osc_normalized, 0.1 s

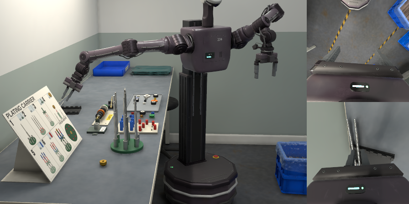R -147 -879 64, -1 -56 -83, 33 78 -54, 18. L 506 77 231, 0 0 -100, 0 100 0, 110. Base. Camera 2021 -1296 659, -87 40 -28, 42 91 -1

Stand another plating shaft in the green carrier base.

[-0.003, -0.012, -0.014, 0.000, 0.000, 0.000, 0.67, 0.000, 0.000, 0.000, 0.000, 0.000, 0.000, -1.00, 0.000, 0.000, 0.000]
